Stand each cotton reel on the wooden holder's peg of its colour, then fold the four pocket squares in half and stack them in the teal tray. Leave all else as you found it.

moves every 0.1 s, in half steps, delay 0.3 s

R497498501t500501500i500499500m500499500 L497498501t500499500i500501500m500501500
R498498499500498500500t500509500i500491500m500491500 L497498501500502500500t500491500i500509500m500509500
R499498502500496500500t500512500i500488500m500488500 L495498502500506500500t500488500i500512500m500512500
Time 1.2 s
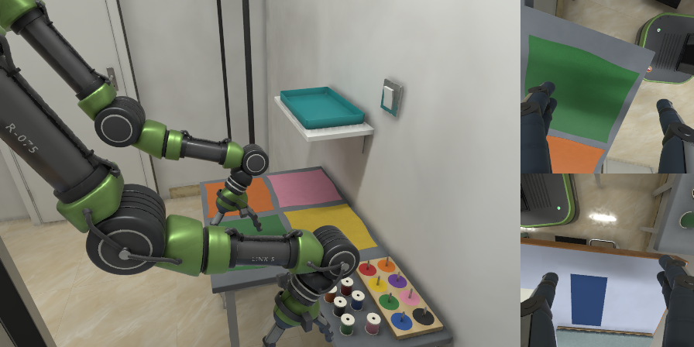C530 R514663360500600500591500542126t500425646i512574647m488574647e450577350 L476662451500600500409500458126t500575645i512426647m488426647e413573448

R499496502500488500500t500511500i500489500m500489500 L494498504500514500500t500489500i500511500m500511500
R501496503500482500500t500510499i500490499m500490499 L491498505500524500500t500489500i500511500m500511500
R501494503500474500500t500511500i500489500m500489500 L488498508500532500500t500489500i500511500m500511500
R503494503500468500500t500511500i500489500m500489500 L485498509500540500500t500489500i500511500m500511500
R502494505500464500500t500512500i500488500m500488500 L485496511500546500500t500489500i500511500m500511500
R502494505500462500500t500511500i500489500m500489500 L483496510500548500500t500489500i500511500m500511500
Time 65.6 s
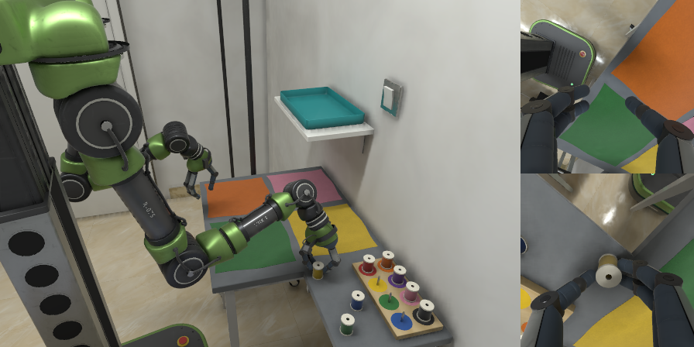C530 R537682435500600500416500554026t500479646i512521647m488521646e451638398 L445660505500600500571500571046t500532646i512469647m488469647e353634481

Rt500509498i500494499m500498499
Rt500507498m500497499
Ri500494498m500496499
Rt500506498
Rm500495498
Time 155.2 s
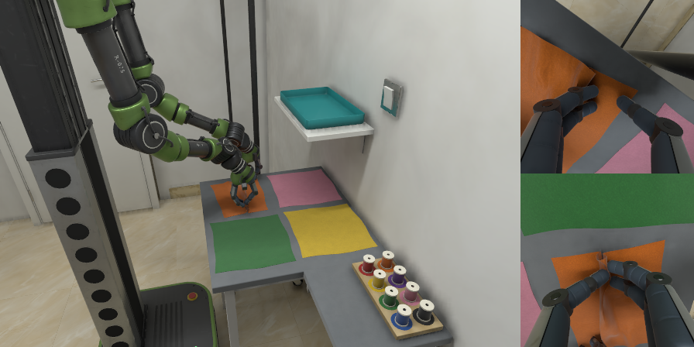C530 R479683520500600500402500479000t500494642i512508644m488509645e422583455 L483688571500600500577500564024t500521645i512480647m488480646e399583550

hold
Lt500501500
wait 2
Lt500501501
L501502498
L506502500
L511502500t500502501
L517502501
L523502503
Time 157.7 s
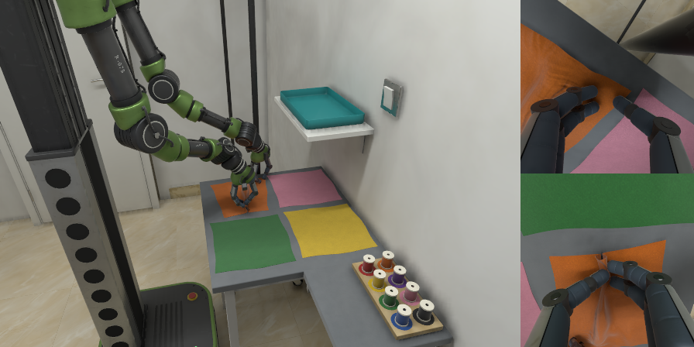C530 R479684520500600500402500479000t500494642i512508644m488509645e422583455 L494689573499600500577501564015t500515644i512481645m488484646e413581552

Lt500505501m500496501
Lt500505501i500496501
L496500498t500505501i500496501m500497501
L496496498t500505502i500496502
L496490498t500505502i500496502m500497502
L496480498t500507501i500493501m500495501
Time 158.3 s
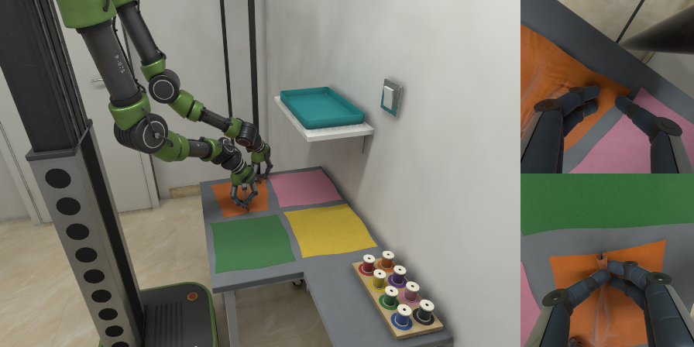C530 R479684520500600500402500479000t500494642i512508644m488509645e422583455 L495689573500600500577500564020t500519645i512482646m488481646e413581552

L494472500t500510500i500490500m500493500
L490468498500502500500t500505499i500494499m500495499
L474472495501510498500i500498499
L454482490501520498500t500499499
L440490488501526498500t500499500
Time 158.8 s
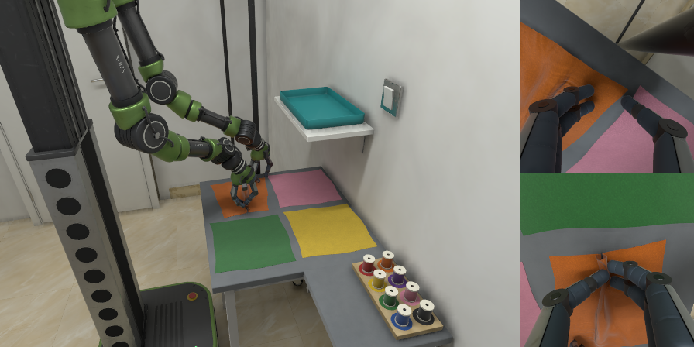C530 R479684520500600500402500479000t500494642i512508644m488509645e422583455 L494686573500600500577500564037t500529646i512473647m488475647e411581551

L432496487501530498500
L430498486500530500500
L430498486500530500500
L436498486500528500500
L440500488501526498500
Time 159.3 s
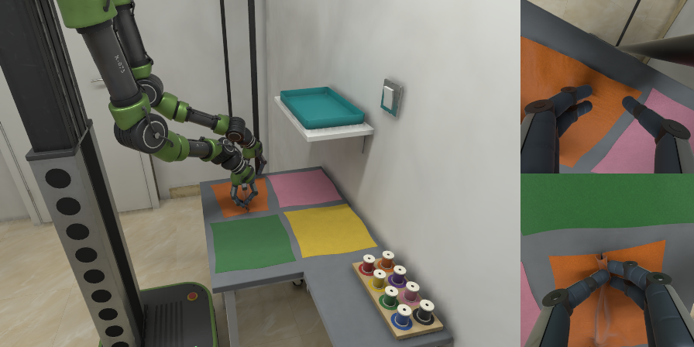C530 R479684520500600500402500479000t500494642i512508644m488509645e422583455 L485683571501600500585499553038t500528645i512473647m488473647e398584550

L452500491501522498500
L464500492
L480498496500510500500
hold
L496498498500502500500
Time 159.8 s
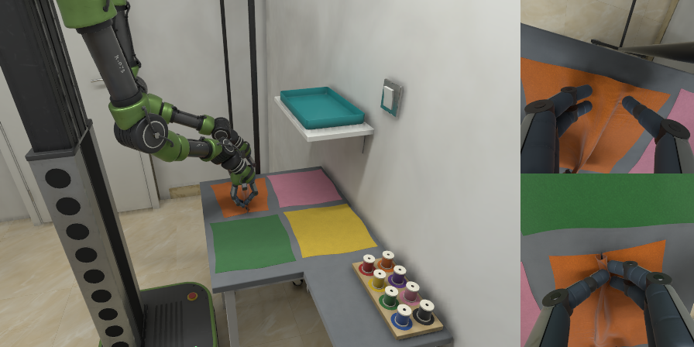C530 R479684520500600500402500479000t500494642i512508644m488509645e422583455 L474683569501600500593499537038t500528646i512473647m488473647e384584547

hold
hold
hold
L496500498t500498500i500502500m500501500
L494502498t500497499m500502499
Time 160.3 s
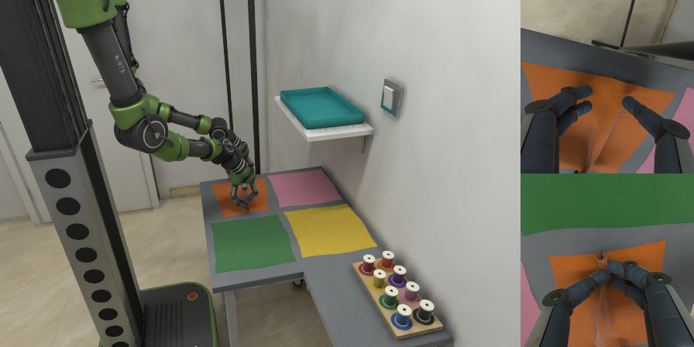C530 R479684520500600500402500479000t500494642i512508644m488509645e422583455 L472683569501600500594499534038t500528646i512473647m488473647e382584547

L493508497t500499500i500501500m500501500
L489510495i500501500
L489514495
L487516495
L491518496
L494518498
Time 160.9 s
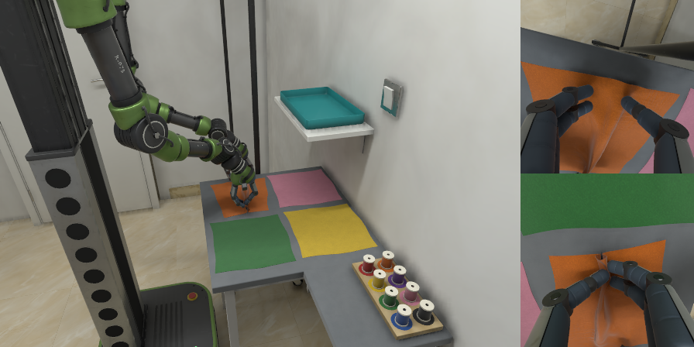C530 R479684520500600500402500479000t500494642i512508644m488509645e422583455 L471684569501600500594499535036t500527645i512474647m488474646e382584547

L498516499
L498514499
L498510499
L498508499
hold
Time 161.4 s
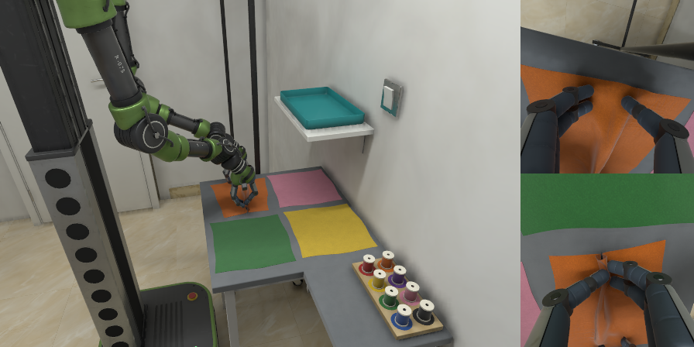C530 R479684520500600500402500479000t500494642i512508644m488509645e422583455 L470688568501600500594499534036t500527645i512475647m488474647e382584547

hold
hold
Lt500497500i500502500m500503500
Lt500494498i500504499m500504499
Lt500488496i500509498m500509498
L498504499t500486495i500512497m500512497
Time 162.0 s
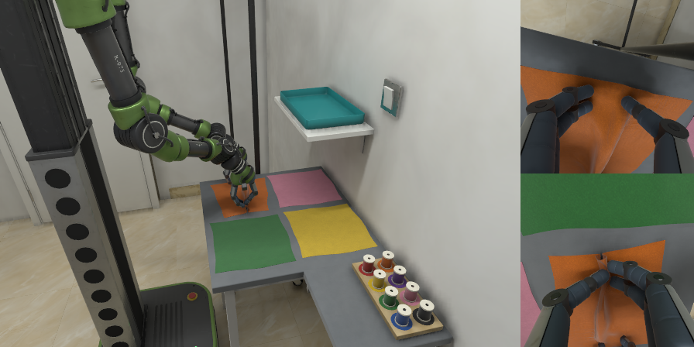C530 R479684520500600500402500479000t500494642i512508644m488509645e422582455 L470688568501600500594499535036t500527645i512474646m488474646e383584547

Lt500487496i500513497m500513497
Lt500489496i500511497m500513497
Lt500494499i500507499m500507499
Lt500500502i500502501m500502501
Lt500504503i500499502m500499502
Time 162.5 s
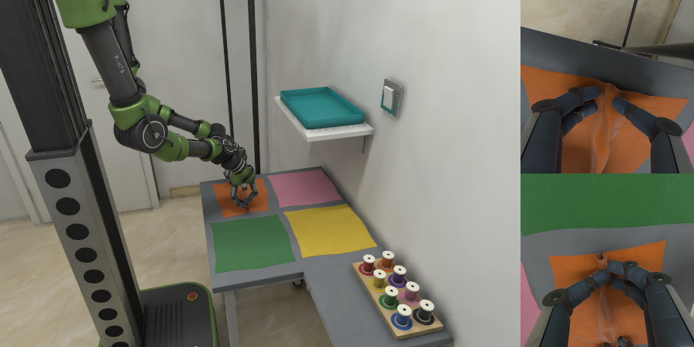C530 R479684520500600500402500479000t500494642i512508644m488509645e422583455 L470689568501600500594499535012t500513641i512484644m488483644e384584547

Lt500505503i500498502m500498502
Lt500504503i500497502
Lt500503502m500497502
Li500497502
Lt500501501i500499501m500499501
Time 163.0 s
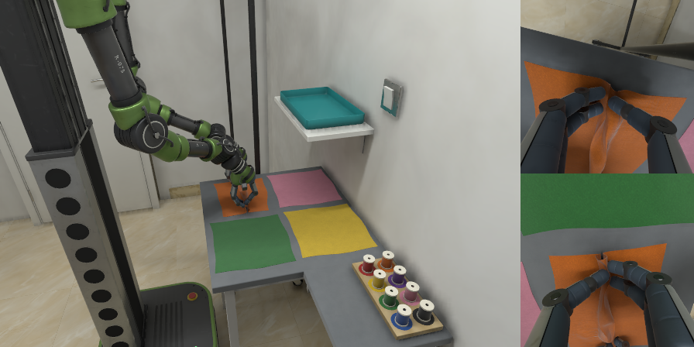C530 R479684520500600500402500479000t500494642i512508644m488509645e422583455 L470689568501600500594499535004t500510642i512489644m488489644e383584547

Lt500494498i500504499m500504499
Lt500487495i500509497m500510497
Lt500484492i500512495m500513495
Lt500487493i500512495m500512495
Lt500488494
hold
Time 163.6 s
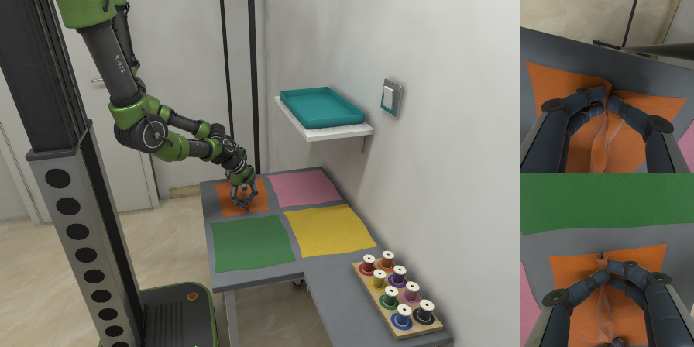C530 R479684520500600500402500479000t500494642i512508644m488509645e422583455 L470689568501600500594499535000t500507642i512491644m488491644e383584547

Li500511496
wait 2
R498498499 L498498499
R498496499 L498496499
R498492499 L498490499500498500500
R499490497 L498482499
R499488497 L498476499i500511495
R500486496 L496472498500496500500
R499484497 L498468499500496500500
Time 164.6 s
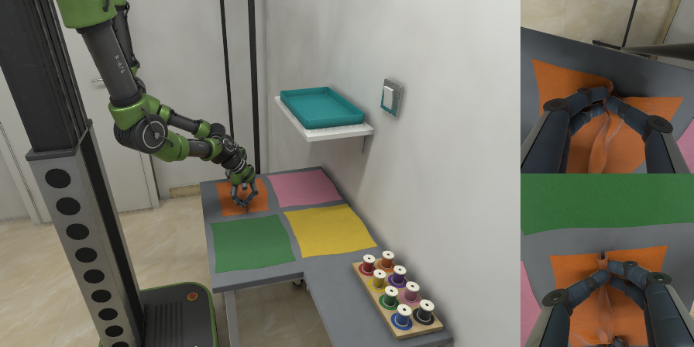C530 R479683520500600500402500479000t500494642i512508644m488509645e422583455 L470688568501600500594499535000t500506642i512492644m488492644e383584547

R499482497 L496468498
R499482497 L498468499499496502500
R500482496 L498470499
R498486495 L498470499500496500500
R499486497 L498474499500496500500
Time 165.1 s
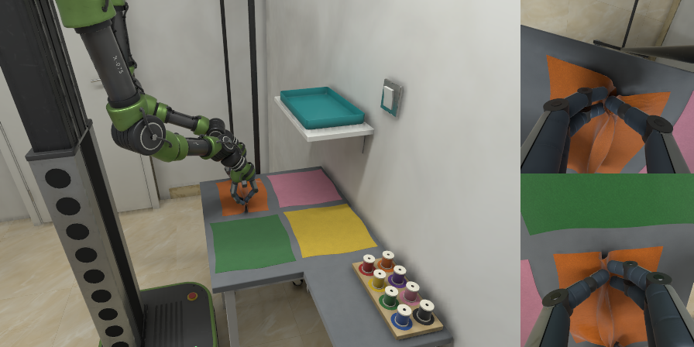C530 R479681520500600500402500479000t500494642i512508644m488509645e421583453 L470684568501600500593499537000t500506642i512492644m488492644e380584547

R499490497 L498480499
R498492499 L498486499
hold
hold
R499498497
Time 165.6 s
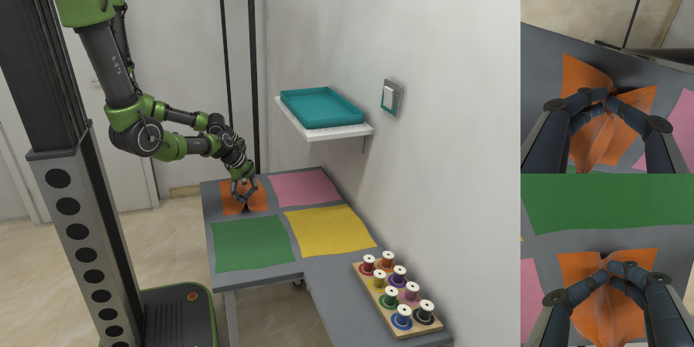C530 R480678520500600500402500478000t500494642i512508644m488509645e420583451 L469678568500600500592500539000t500506642i512492644m488492644e377583546

L498498499
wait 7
R499496497 L498494499
R499490497 L498490499
R499482497 L498480499500498500500
R499472497 L499472497
R500462496 L499462497500496500500
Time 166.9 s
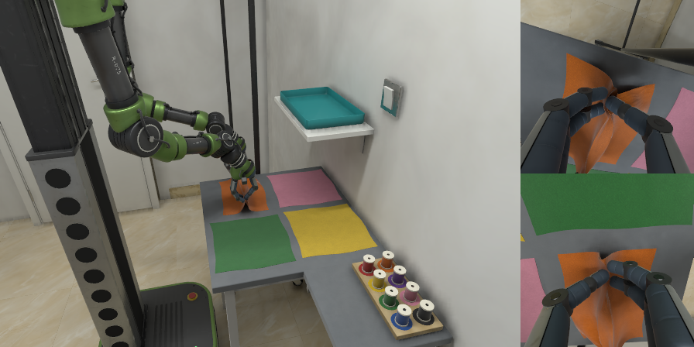C530 R480677520500600500402500479000t500494642i512508644m488509645e419583451 L469677568500600500592500539000t500506642i512492644m488492644e377583546

R500456496 L499456497
R502452496 L498452499500496500500
R501452498 L498452499
R500452496 L500452500500496500500t500487494
R500450496 L501450498
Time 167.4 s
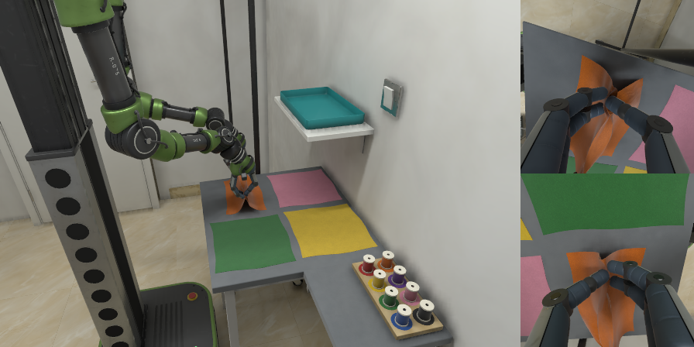C530 R480672519500600500402500479000t500494642i512508644m488509645e418584449 L469672568500600500591500541000t500506642i512492644m488492644e375583546

R502450496 L501450498500496500500
R504450495 L502450496500496500500i500511495m500512495
R508448492 L507448494
R514446488 L512446492
R519444486 L520442489
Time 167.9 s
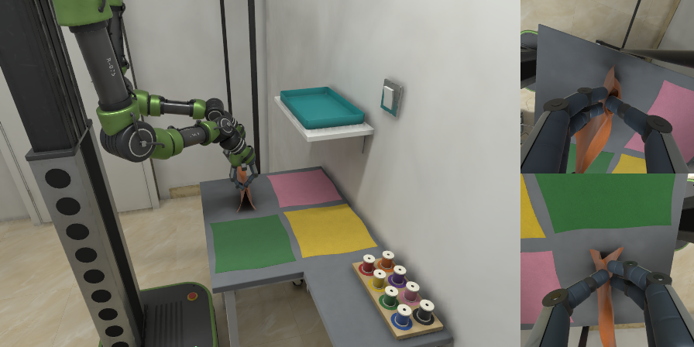C530 R480663519500600500402500479000t500494642i512508644m488509645e416584446 L470663568500600500590500543000t500506642i512492644m488491645e372583545

R524442484 L524442484m500513495
R527442481m500487495 L527442483
R529442482 L529442482i500512495
R529442482 L529442482t500487493
R529442482 L531440483
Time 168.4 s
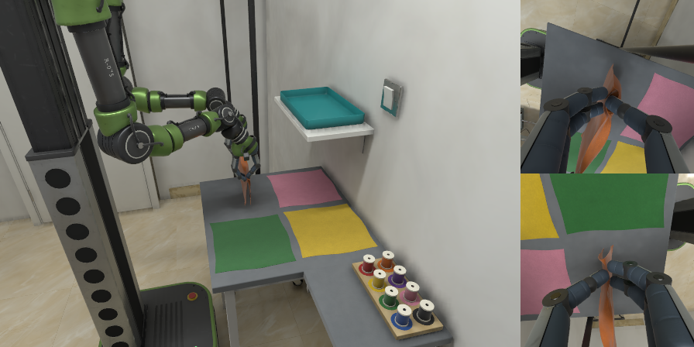C530 R483652517500600500402500479000t500494642i512508644m488509645e415584444 L472652567500600500590500544000t500506642i512492644m488491645e372583546

R527446483 L528446486
R524452484 L525450487
R518462488 L517462490
R513474490 L512472492
R507484494
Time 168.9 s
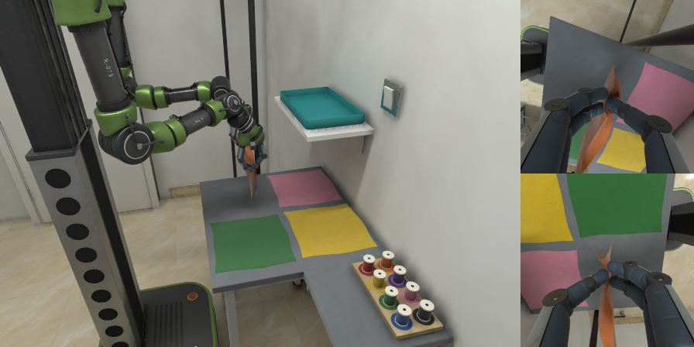C530 R489641514500600500402500478000t500494642i512508644m488509645e416584444 L478641563500600500590500544000t500506642i512493645m488491645e376583547

hold
hold
hold
hold
hold
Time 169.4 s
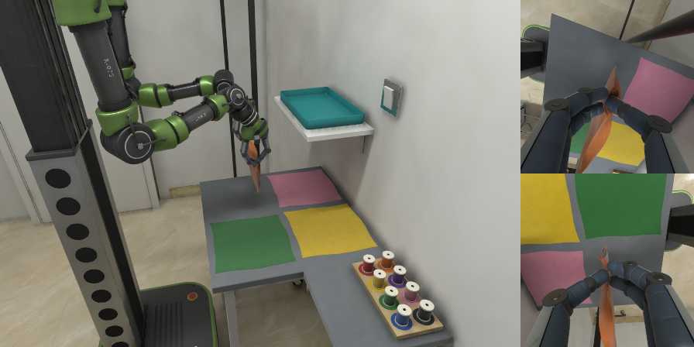C530 R492636512500600500402500478000t500494642i512508644m488509645e416584445 L481636562500600500590500544000t500506642i512493645m488491645e379584548

hold
hold
R499492497 L500492500
R501482498 L500482500
R505464498 L504462500
R509446499 L508444501502498501500
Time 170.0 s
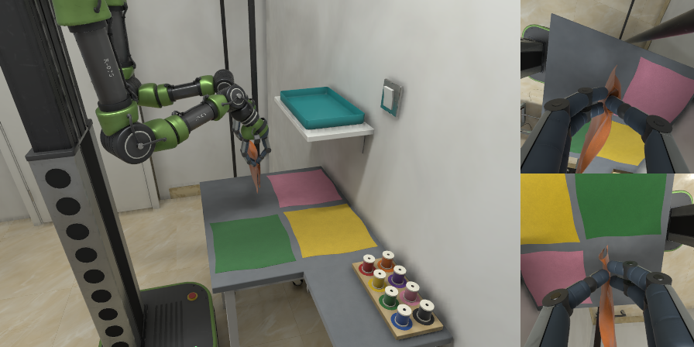C530 R492636512500600500402500479000t500494642i512508644m488509645e416584445 L481636562500600500590500544000t500506642i512493645m488491645e379584548

R513428501 L513426501
R515414500 L514414502
R517406501 L517408501
R517402501 L517404501
R517402501 L517402501
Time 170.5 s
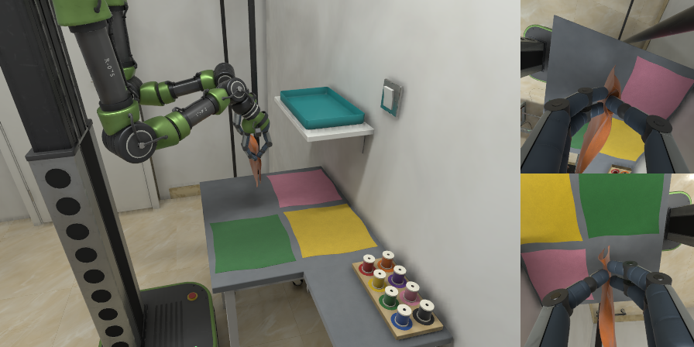C530 R493629513500600500402500479000t500494642i512508644m488509645e417584446 L483629562500600500590500544000t500506642i512493645m488491645e381584548

R517402501 L516400503500498500500
R517402501 L516400503
R517402501 L516402503
R520404500 L519404501
R520404500 L519406501
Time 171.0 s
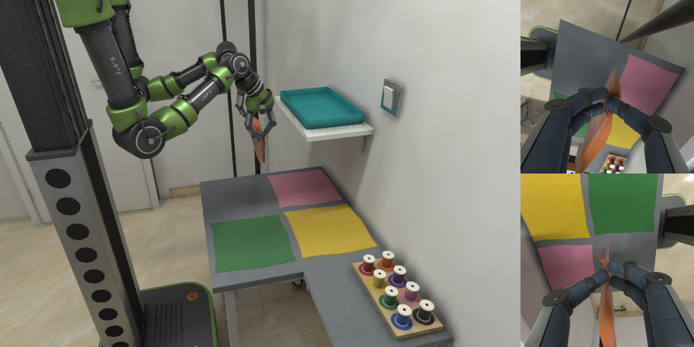C530 R497611513500600500402500478000t500494642i512508644m488509645e422583451 L486611562500600500589500545000t500506642i512493645m488491645e389584548

R522406500 L521406502
R523408503 L523410503
R524412504 L524414504500498500500
R527414503 L524420504
R529416503 L526424505
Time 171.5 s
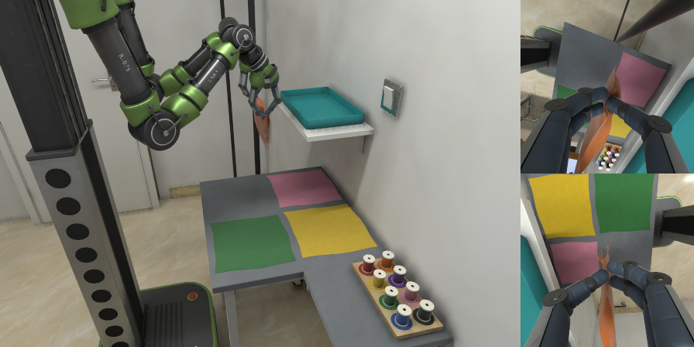C530 R501592513500600500402500478000t500494642i512508644m488509645e430581458 L490592563500600500589499545000t500506642i512493645m488491645e402583549

R531418504 L528426505500498500500
R536422507 L534430508
R541428506 L540436508
R549438508 L546444510500498500500
R554450510 L552454511
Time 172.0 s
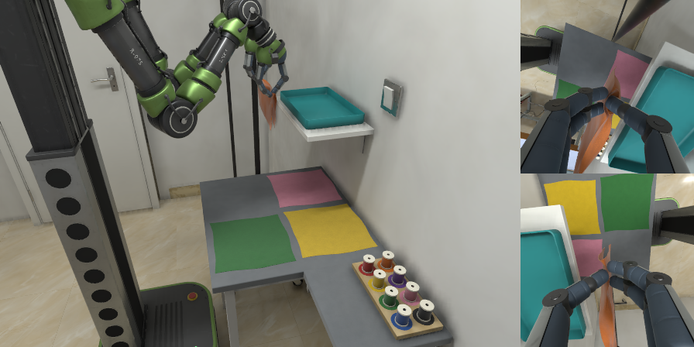C530 R507576515500600500402500478000t500494642i512508644m488509645e441576466 L496577564500600500589500546000t500506642i512493645m488491645e417580550

R559464510 L557468513
R561478510 L560478512500500500500
R563488511 L562490513
R563496511 L562496513500502500500
R561500510 L560502512
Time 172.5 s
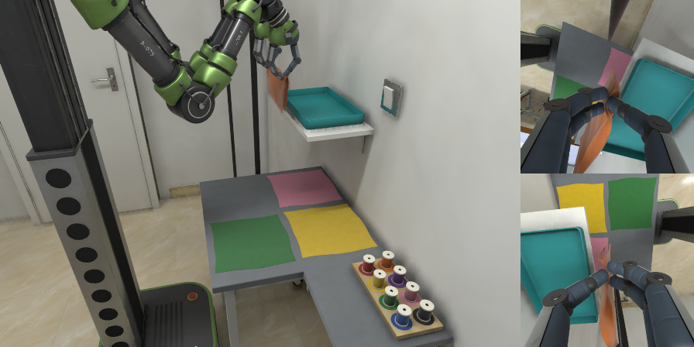C530 R516564517500600500402500478000t500494642i512508644m488509645e452569474 L505566566500600500588500547000t500506642i512493645m488491645e431574552

R556504511 L556502511
R548504509 L548504509
R538504507 L538502507
R527502503 L528502505
R517502501 L518500503
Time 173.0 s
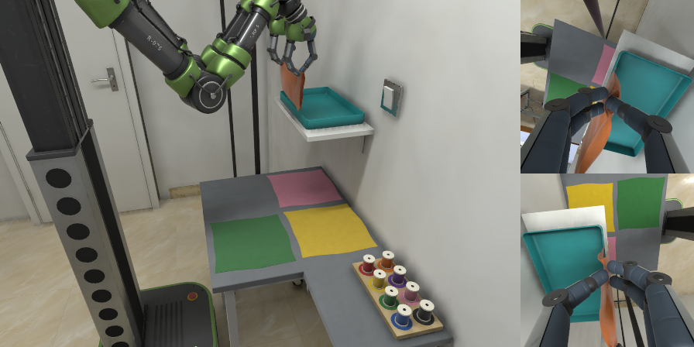C530 R529563519500600500402500479000t500494642i512508644m488509645e459564476 L517565569500600500589501546000t500506642i512493645m488491645e439569554

R509500499
hold
hold
hold
hold
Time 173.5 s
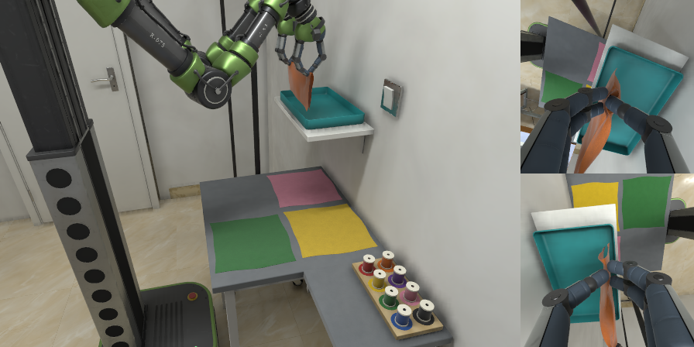C530 R535564521500600500402500478000t500494642i512508644m488509645e462561477 L524566570500600500589500546000t500506642i512493645m488491645e443567554

R497502497 L498502499
R497506497 L498508499500502500500
R499514497 L498516499
R499522497 L498522499
R499532497 L498530499500502500500
R499536497 L498536499
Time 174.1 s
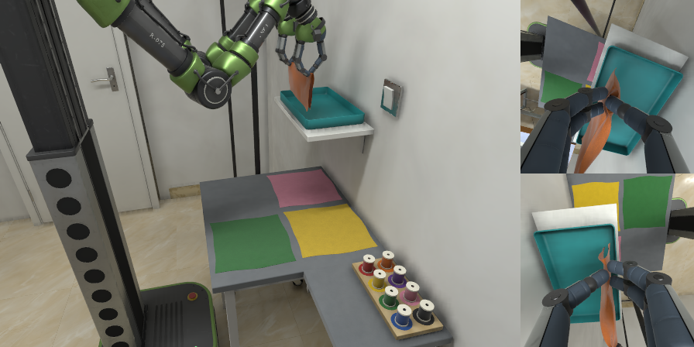C530 R535564521500600500402500478000t500494642i512508644m488509645e462561477 L524567570500600500589500546000t500506642i512493645m488491645e443567554

R501538498 L500538500
R503538499 L502538501500502500500
R508534501 L508534501
R513532501 L512532503
R519528501 L518528503
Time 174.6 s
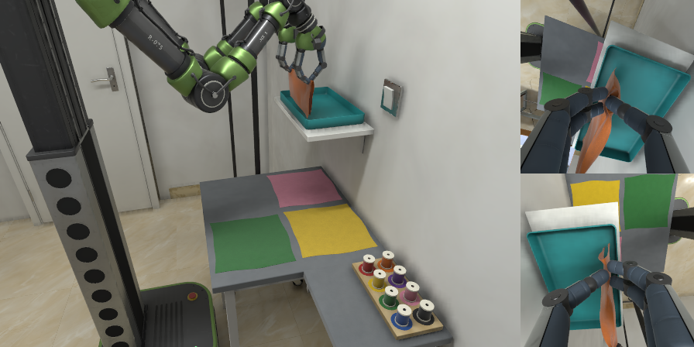C530 R536570521500600500402500478000t500494642i512508644m488509645e460563475 L524573570500600500589500545000t500506642i512493645m488491645e440569554

R523526503 L522524505
R526524505 L526522505
R529522503 L530520506
R531520504 L530520506
R531520504 L530520506
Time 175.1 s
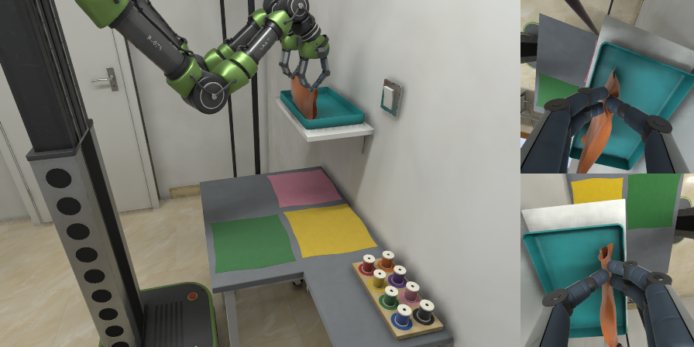C530 R539576522500600500402500479000t500494642i512508644m488509645e460564474 L528579571500600499590501544000t500506642i512493645m488491645e439569554

R531522504 L530520506
R531524504 L530522506501502498500
R531526504 L530524506
R531526504 L530524506
R530526506 L532522507503502499500
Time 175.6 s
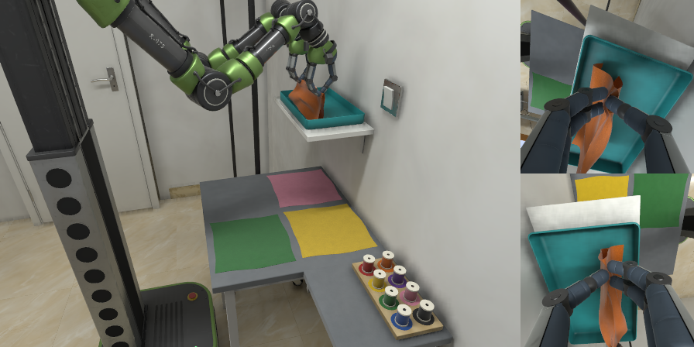C530 R545581523500600500402500478000t500494642i512508644m488509645e463562475 L534583572499600499590501544000t500506642i512493645m488491645e442567555

R530526506 L532522507
R529526503 L532522507501504498500
R531526504 L530524506
R529526503 L530522506
R527526503 L528522505500502500500
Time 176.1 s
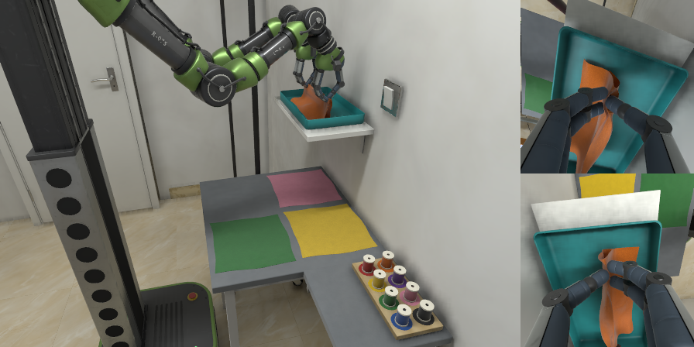C530 R552586524500600500402500478000t500494642i512508644m488509645e466559476 L540588574500600500590500543000t500506642i512493645m488491645e444565555

R524524504 L526522505
R523522503 L522520505500502500500
R521522502 L522520505
R521524502 L520520504
R519524501 L520520504501502498500
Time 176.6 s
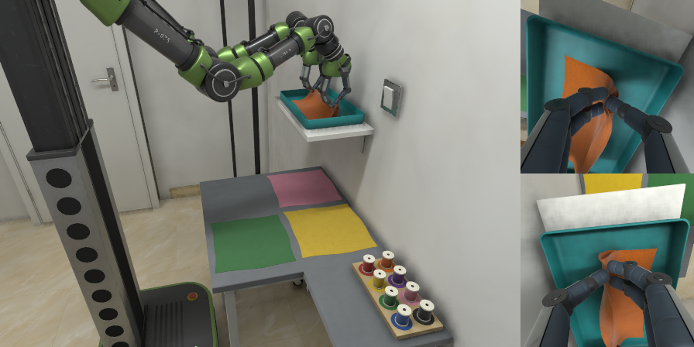C530 R557591526500600500402500478000t500494642i512508644m488509645e469557476 L547593575500600500591500541000t500506642i512493645m488491645e448563556

R521522502 L518518503
R517520501 L518516503
R514518502 L516516503500502500500
R511514500 L512512503
R508510501 L508508501
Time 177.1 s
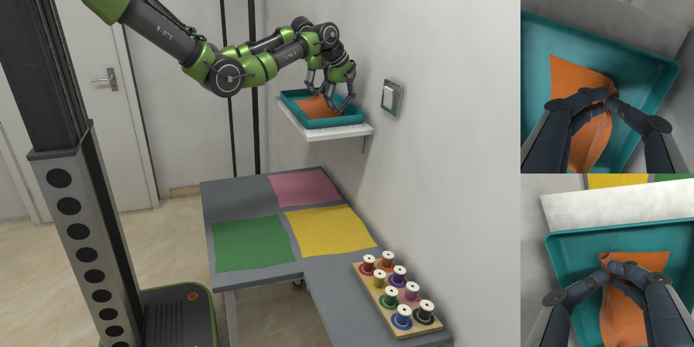C530 R562596527500600500402500479000t500494642i512508644m488509645e471554477 L551597576500600500592500540000t500506642i512493645m488491645e450560557

Lt500486493
hold
hold
R497498497
hold
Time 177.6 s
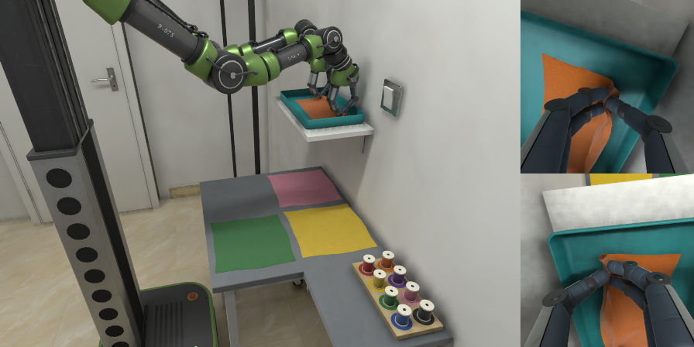C530 R564599527500600500402500478000t500494642i512508644m488509645e473552478 L554599576500600500592500539000t500506642i512493645m488491645e452559557

hold
R495494496 L494494498
R491490496 L490490498
R483480495 L482482497500498500500
R474472494 L474474494
R467462491 L466464492500496500500
R463454491 L463458491
R461452490 L458456491502496501500
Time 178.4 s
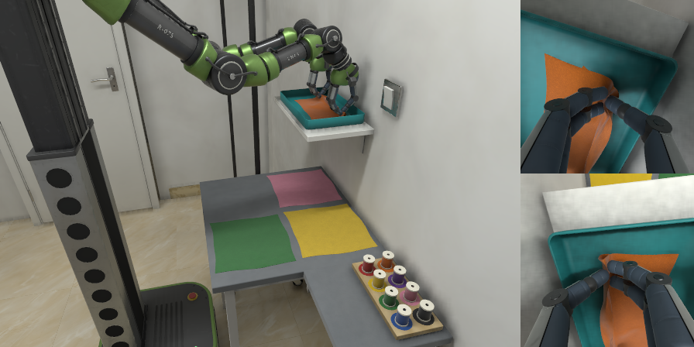C530 R563598527500600500402500479000t500494642i512508644m488509645e472553478 L553598576500600500592500539000t500506642i512492645m488491645e452559557

R459450489 L458454491
R459450489 L458454491500496500500
R459450489 L458452491
R459446489 L458448491500496500500
R457446488 L456448490
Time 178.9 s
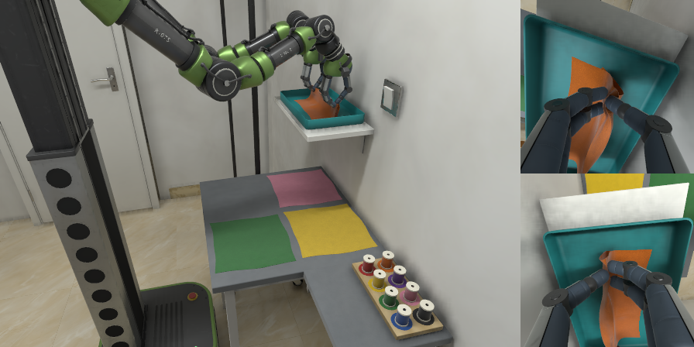C530 R557590526500600500402501478000t500494642i512508644m488509645e469556477 L546591575500600500591500541000t500506642i512492645m488491645e448562556

R457446488 L454446490
R457444488 L454446490
R457444488 L454446490499498502500
R457444488 L456446490499496502500
R457444488 L456446490
